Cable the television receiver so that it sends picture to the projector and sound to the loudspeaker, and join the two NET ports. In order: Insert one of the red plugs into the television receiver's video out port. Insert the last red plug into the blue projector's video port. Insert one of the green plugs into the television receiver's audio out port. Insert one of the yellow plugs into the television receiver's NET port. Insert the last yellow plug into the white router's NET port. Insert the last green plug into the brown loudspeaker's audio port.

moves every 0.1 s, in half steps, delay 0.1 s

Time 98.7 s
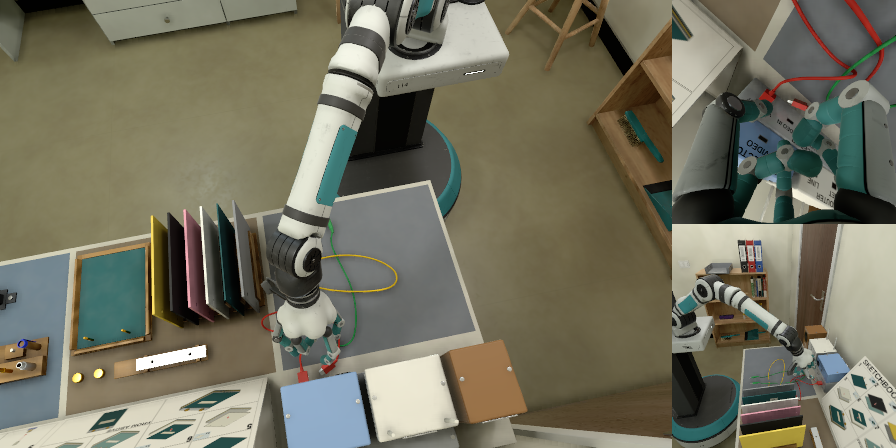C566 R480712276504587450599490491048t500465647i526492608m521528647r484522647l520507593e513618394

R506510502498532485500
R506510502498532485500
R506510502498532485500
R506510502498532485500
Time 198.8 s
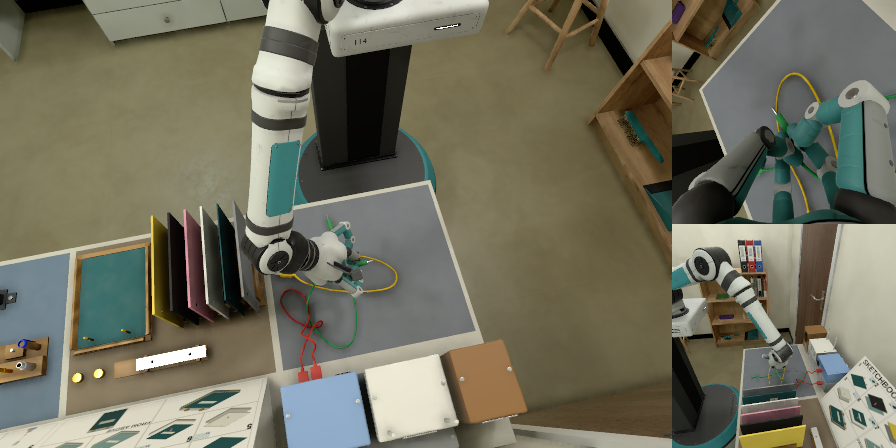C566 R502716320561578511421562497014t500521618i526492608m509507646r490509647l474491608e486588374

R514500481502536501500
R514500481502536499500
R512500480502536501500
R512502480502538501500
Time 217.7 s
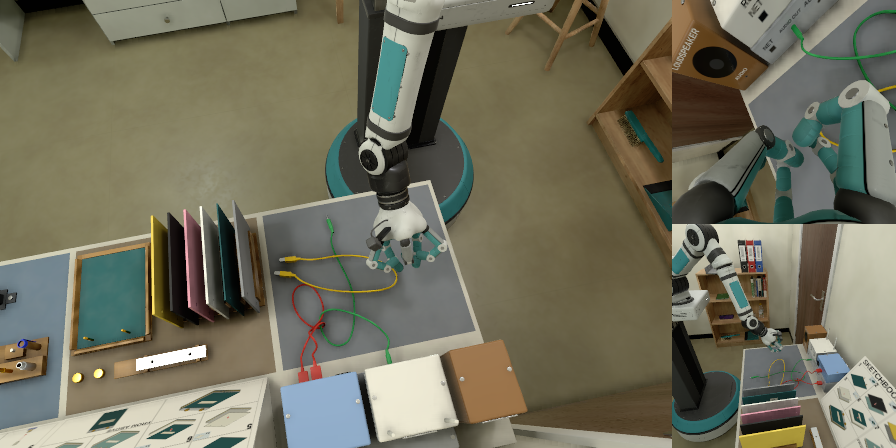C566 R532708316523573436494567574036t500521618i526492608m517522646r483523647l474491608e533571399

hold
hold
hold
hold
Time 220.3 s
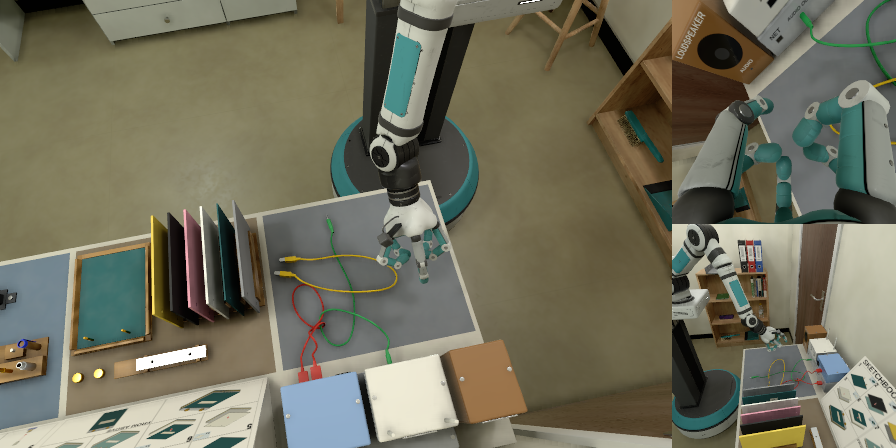C566 R533708317523573436495567574049t500463652i526492608m518525623r482525622l490497614e534571400

Rt500484497m502503505r498503505l508502500
Rt500491497m503503505r498503505l508503500
Rt500499497m503503505r498503505l508503498
Rt500488497m495493503r505494503l508503495
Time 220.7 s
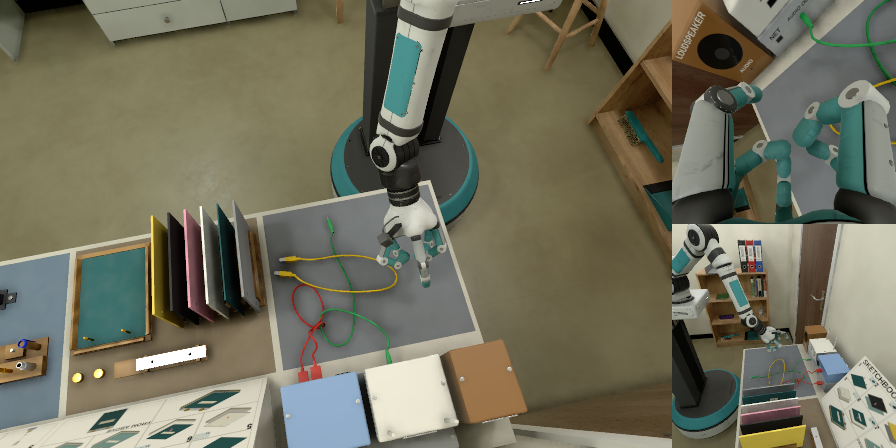C566 R533708317523573436495567574066t500448648i526492608m521529630r479529629l501500614e534571400

Rt500513497m495494503r505494503l508503493
Rt500521501m495494503r505493503l508502492
Rt500519503m495493502r505493502l508502492
Rt500516502m495493502r505493502l507502492
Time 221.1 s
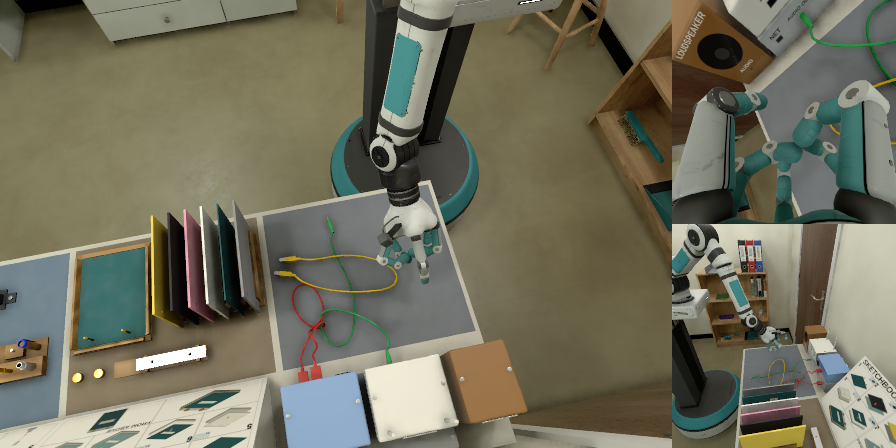C566 R533708317523573436495567574045t500463649i526492608m516522634r485521633l511503606e534571400

Rt500519498m495493502r505493502l507502491
Rm495493501r505493501l507502491
Rm495493501r505493501l505502492
Rm495493501r505493501
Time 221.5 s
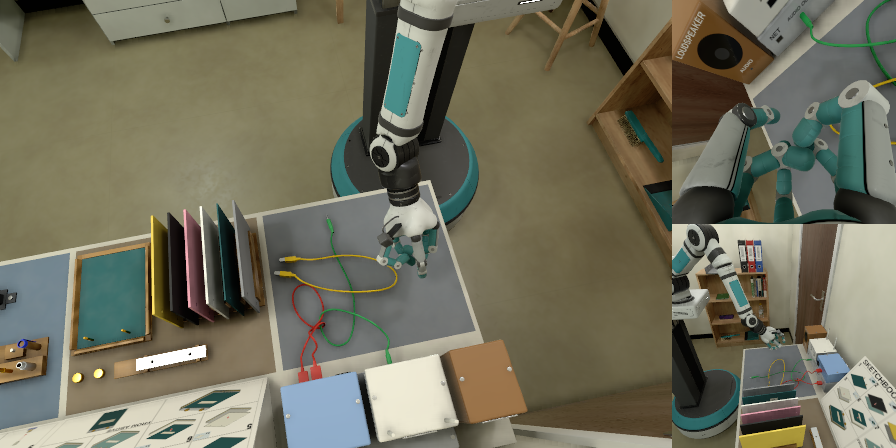C566 R533708317523573436495567574019t500481647i526492608m510514636r491513635l518506596e534571400

Rt500502499m495494501r505493500
Rm498497502r502496502
Rm500500503r501499503
Rt500501499m501502504r500502504
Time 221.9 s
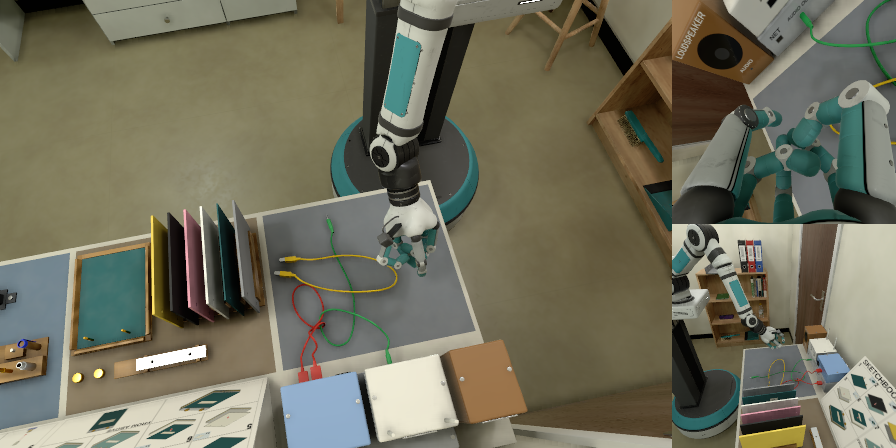C566 R533708317523573436495567574012t500483646i526492608m508510641r493509639l520506593e534571400

Rt500495499m501503504r501500503
Rm508511504r492512505
Rm507510502r492511504
Rm507510502r493510503
Rm508511502r492511502
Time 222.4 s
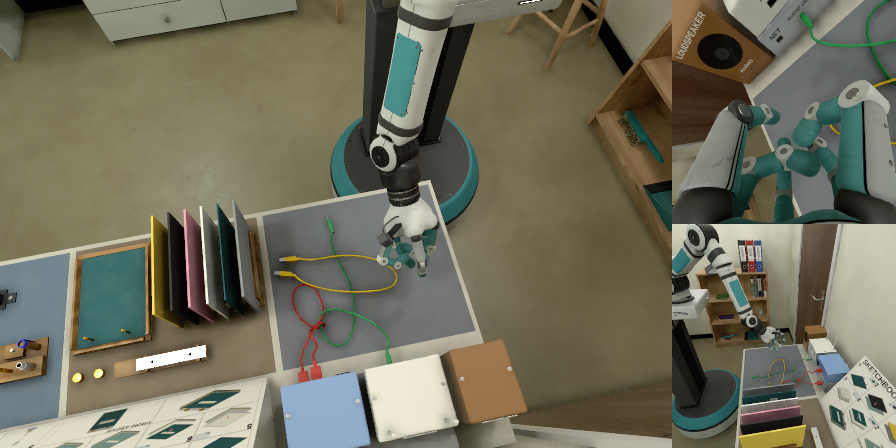C566 R533708317523573436495567574031t500478645i526492608m515520644r486519644l520506593e534571400

Rm508511502r492511502
Rm508511502r492511502
Rm507510501r492511501
hold
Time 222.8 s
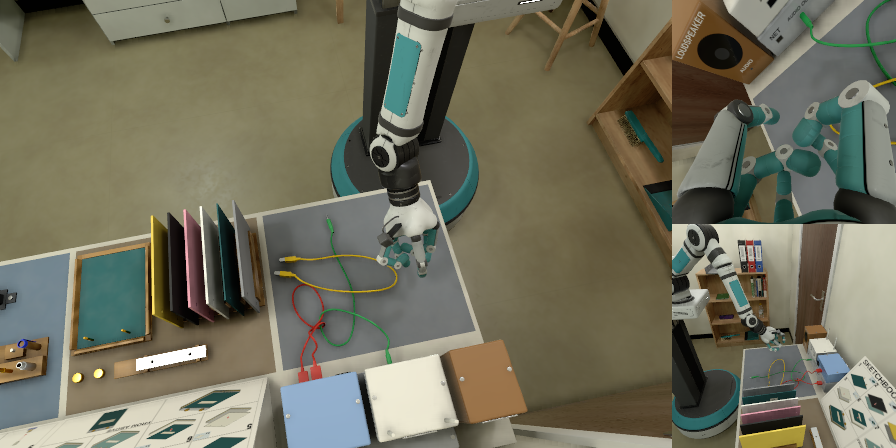C566 R533708317523573436495567574052t500478645i526492608m524533647r477532646l520506593e534571400

hold
Rt500505501m495493502r505493502
Rm495493502r505493502
Rm495493502r505493502
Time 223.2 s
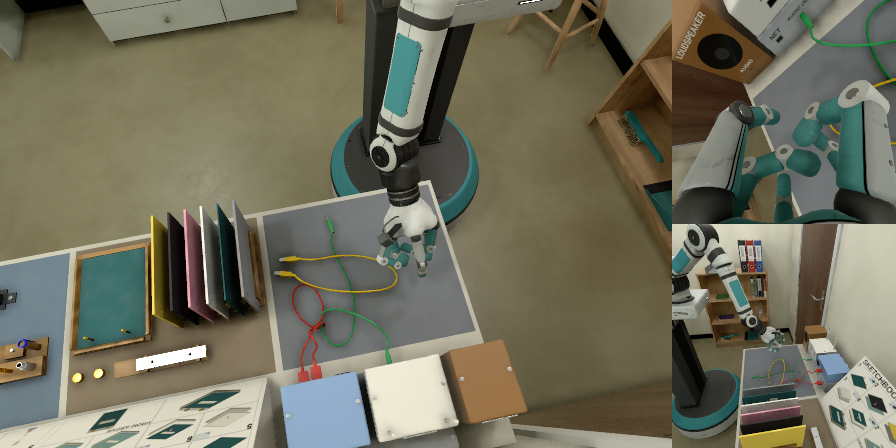C566 R533708317523573436495567574048t500481646i526492608m523532648r477531648l520506593e534571400

Rm494492501r506492501
Rm493491500r506491500
Rm492489498r507490499
Rm492490497r507490497
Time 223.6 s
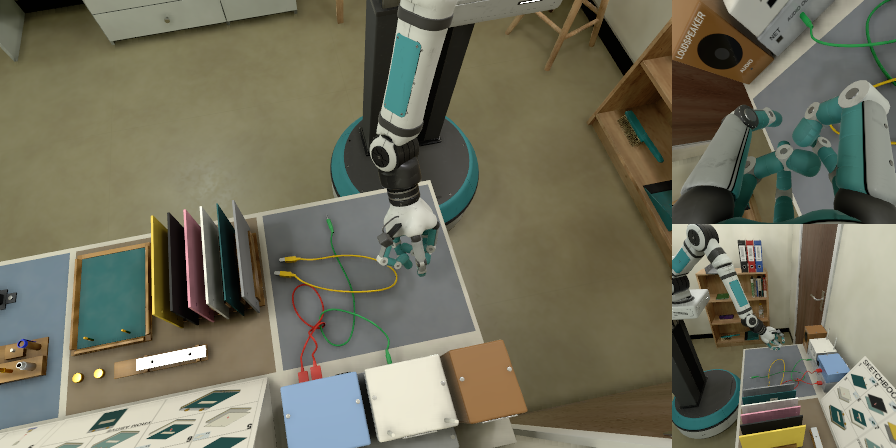C566 R533708317523573436495567574032t500483646i526492608m516522649r484522649l520506593e534571400

hold
hold
R493500502501492502500t500499500
R483500502500482506500m500499500r501499500
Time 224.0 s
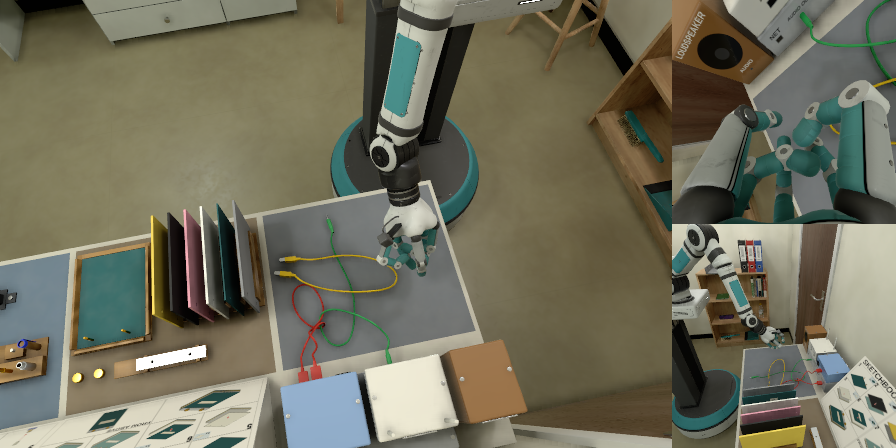C566 R533708317524574437492566575021t500483646i526492608m511516647r489515646l520506593e534571400

R475502501500474508500
R470502502501468511500
R468504502503466513500
R468502502503466513500
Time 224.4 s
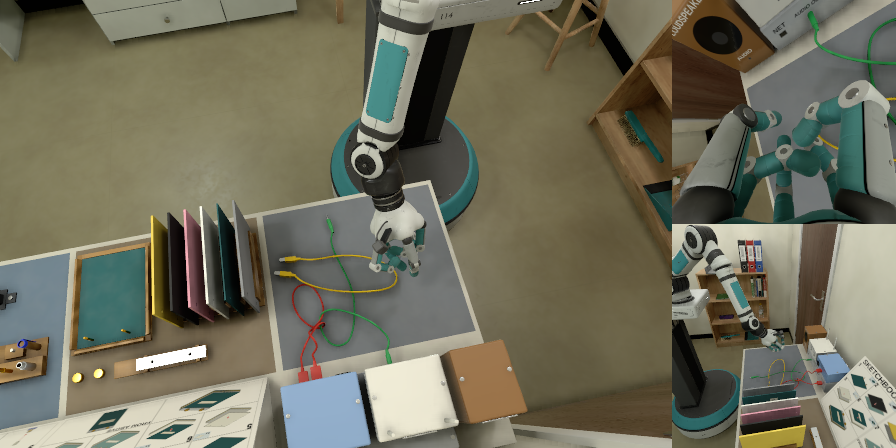C566 R528709317531576443473565572021t500482646i526492608m511515647r489515647l520506593e530573400

R470502504503464513500
R470504504503464511500
R468504502501466511500
R468502502501466513500
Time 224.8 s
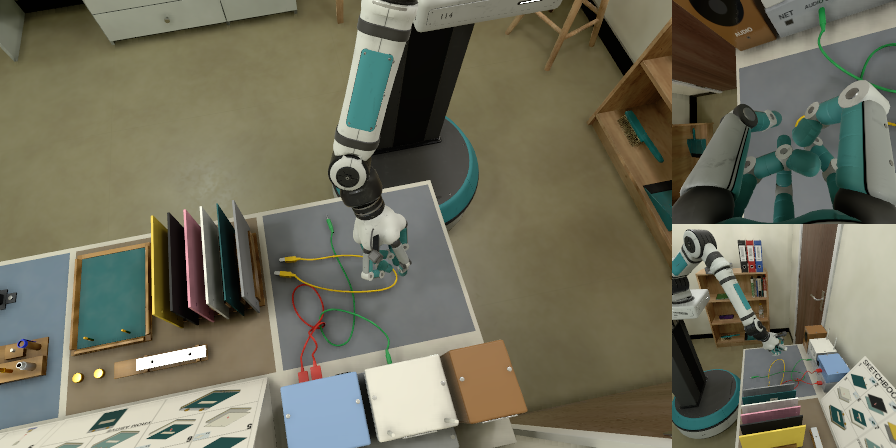C566 R521710317537580453449560562021t500482646i526492608m511515647r489515647l520506593e525577400

R471502500503466513500
R471502500503466513500
R470502502503464513500
R470502502501464513500
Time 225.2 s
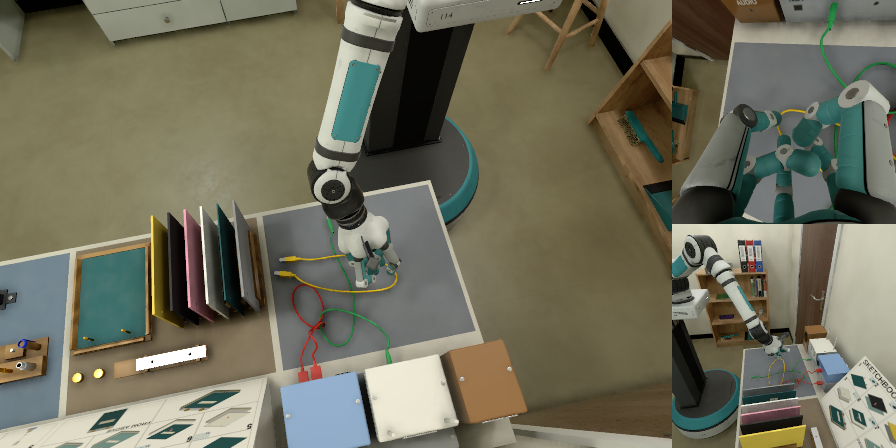C566 R513711317540585467427552544021t500482646i526492608m511515647r489515647l520506593e521582398

R470504502501466511500
R471502500503466511500
R471502500503466513500
R472502503501466513500
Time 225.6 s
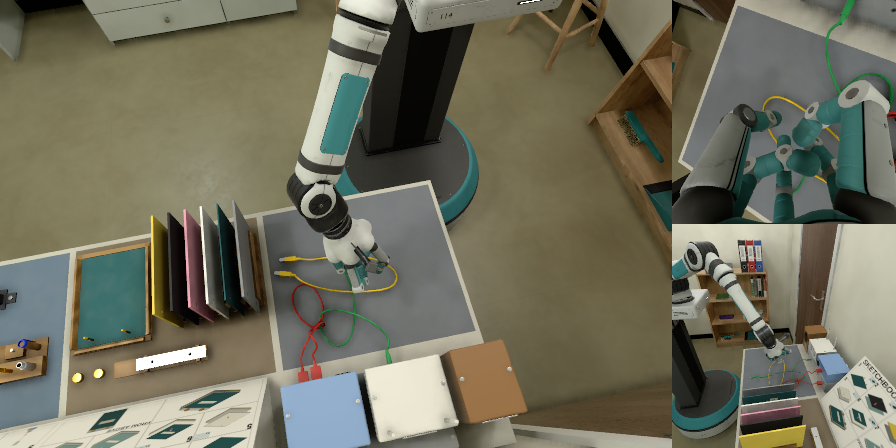C566 R506713318540589479413544523021t500482646i526492608m511515647r489515647l520506593e519588396

R472502503501466513500
R470502502503466513500
R471502500503464513500
R473504501503464513500
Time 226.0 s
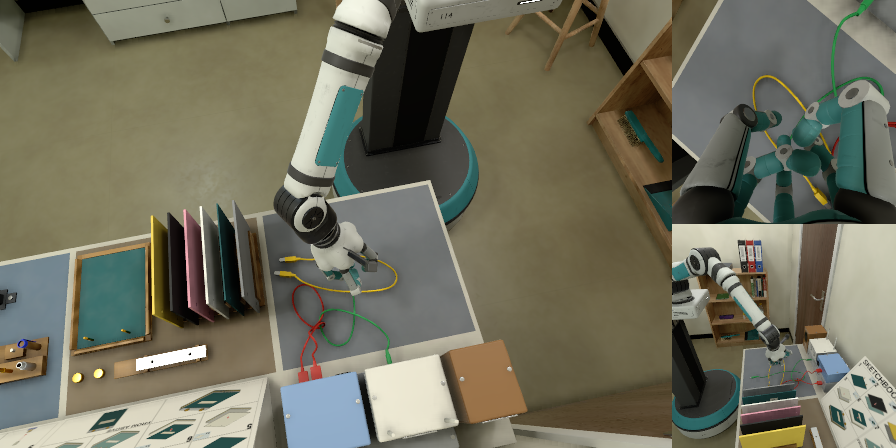C566 R499714318535593490406535499021t500482646i526492608m511515647r489515647l520506593e517593394

R472504503503466513500
R472502503501466513500
R473500501501466513500
R473502501503466513500
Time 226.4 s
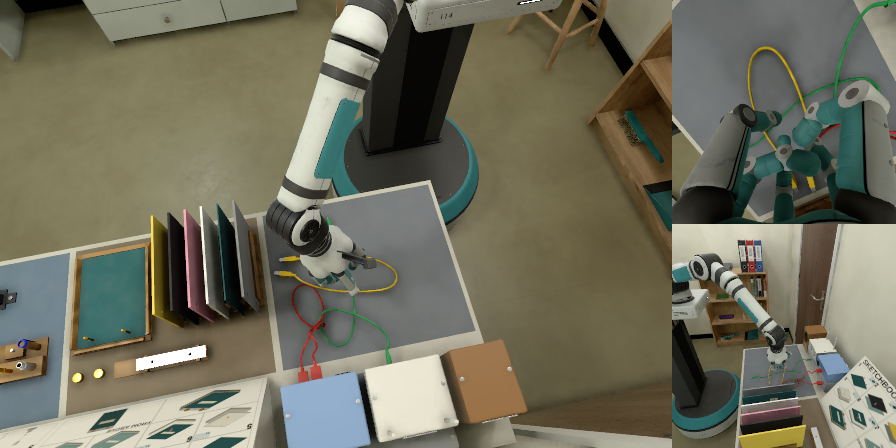C566 R493715318527596500407527474021t500482646i526492608m511515647r489515647l520506593e517598393

R473504501503466513500
R474504503503466513500
R472502503501464513500
R472502503501464513500
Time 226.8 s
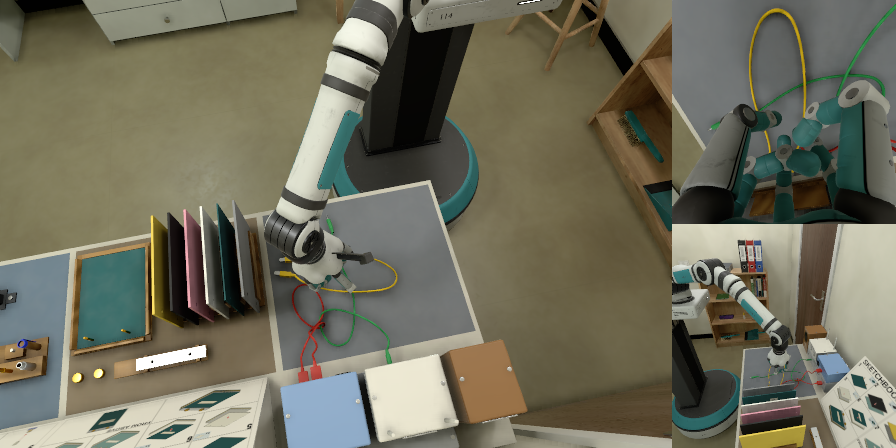C566 R486716318517598507415518450021t500482646i526492608m511515647r489515647l520506593e517603391

R472502503503466513500
R474502503503466513500
R474504503503466513500
R472504503501466513500
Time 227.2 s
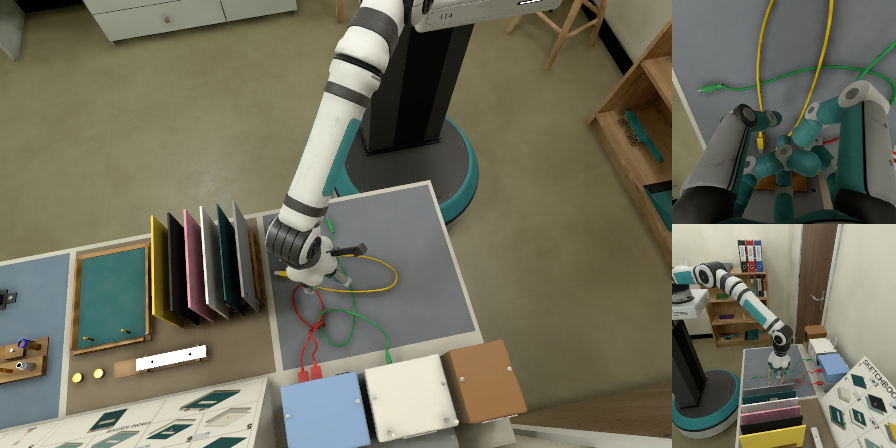C566 R479718319505599512430512429021t500482646i526492608m511515647r489515647l520506593e518605390

R472502503501466513500
R472502503503466513500
R472502503503466513500
R472502503503464513500
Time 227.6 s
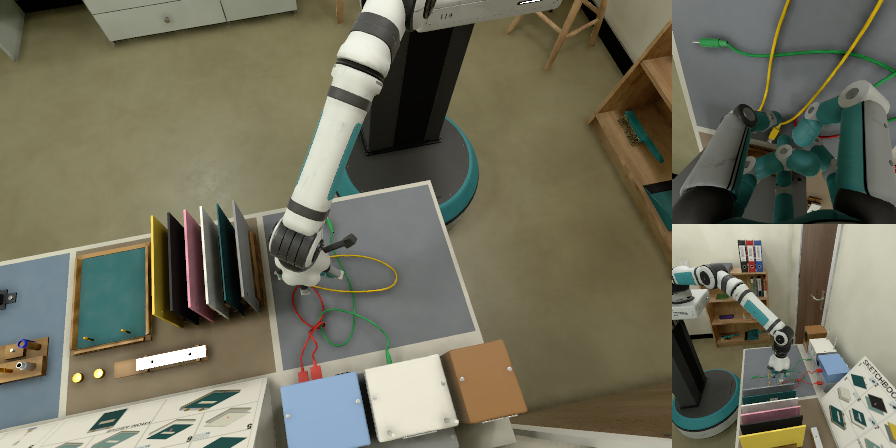C566 R472719319492599513450508414021t500482646i526492608m511515647r489515647l520506593e518606389

R474502503501464513500
R474502503501466513500
R474502503503468513500
R476502504503470511500
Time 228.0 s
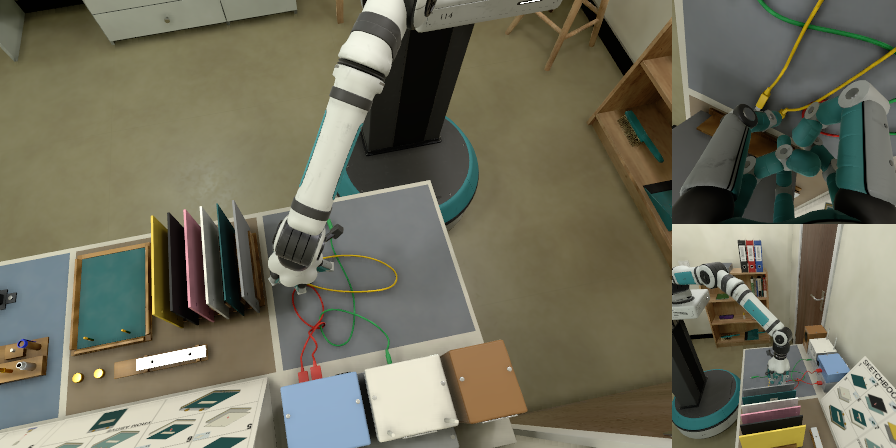C566 R465720319480597511474506404021t500482646i526492608m511515647r489515647l520506593e519605390

R481502503502476509500
R486500505500482506500
R495498503499490504500
R499496502
